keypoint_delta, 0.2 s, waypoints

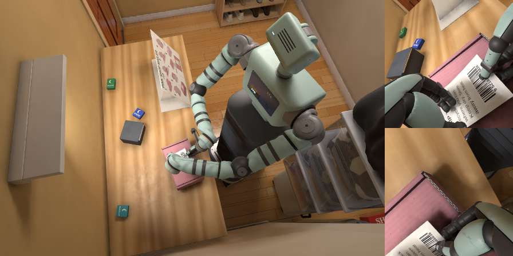R -55 1196 332, -82 47 -34, 43 88 18, 0, tips 13 33 104, 18 41 105, 4 42 105. L -117 1194 287, 14 97 -20, 55 -24 -80, 26, tips 13 -20 104, 18 -59 105, 3 -59 105. Base. Camera 1300, -2 93 38, 100 2 0

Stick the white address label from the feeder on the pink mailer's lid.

R500500499t502511496i499495498m499497499 L501503500501498496496500503t500500500i500500500 B500500500
